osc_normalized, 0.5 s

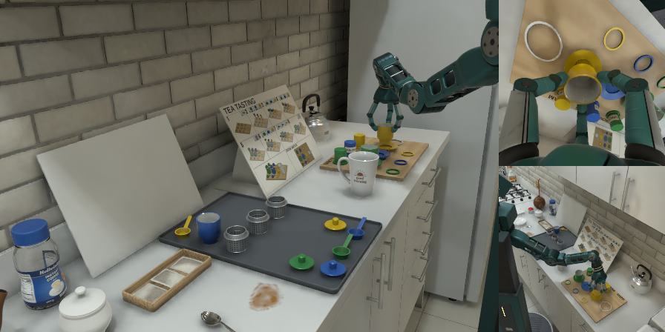R -31 -599 106, 0 0 -100, 73 68 0, 53, tips 0 -33 152, 31 18 152, -31 18 152. Base. Camera 899 746 539, -27 -90 -34, -95 30 -5

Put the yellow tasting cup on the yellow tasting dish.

[-0.018, 0.011, -0.062, 0.000, 0.000, 0.000, 0.48, 0.000, 0.000, 0.000, 0.000, 0.000, 0.000, 0.000, 0.000, 0.000, 0.000, 0.000, 0.000]
